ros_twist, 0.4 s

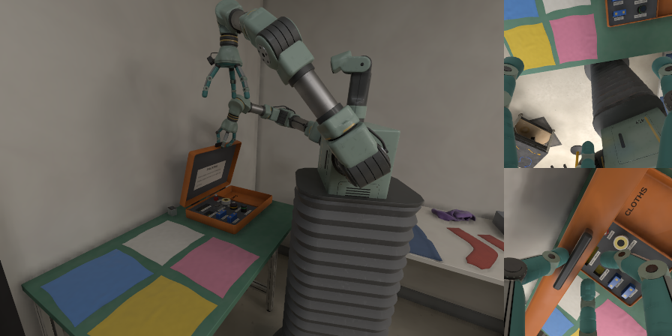R 585 -411 379, 35 -13 -93, -87 32 -37, 38, tips 0 -33 147, 21 12 146, -21 12 146. L 453 -1 636, 0 0 -100, 0 -100 0, 142, tips 0 82 147, 71 -41 147, -71 -41 147. Base. Camera 246 818 622, 13 -95 -28, -99 -15 4

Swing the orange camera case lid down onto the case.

right_twist: {linear: {x: -0.090, y: 0.033, z: -0.032}, angular: {x: -0.03, y: -0.09, z: 0.00}}
right_gripper: {position: 0.012}
right_thumb: {thumb_x: 0.000, thumb_y: 0.028, thumb_z: -0.008}
right_index: {index_x: -0.028, index_y: -0.017, index_z: -0.015}
right_middle: {middle_x: 0.028, middle_y: -0.015, middle_z: -0.015}
left_twist: {linear: {x: -0.001, y: 0.000, z: 0.000}, angular: {x: 0.00, y: 0.00, z: 0.00}}
left_gripper: {position: 0.142}
left_thumb: {thumb_x: 0.000, thumb_y: 0.000, thumb_z: 0.000}
left_index: {index_x: 0.000, index_y: 0.000, index_z: 0.000}
left_middle: {middle_x: 0.000, middle_y: 0.000, middle_z: 0.000}
cmd_vel: {linear: {x: 0.000, y: 0.000}, angular: {z: 0.000}}
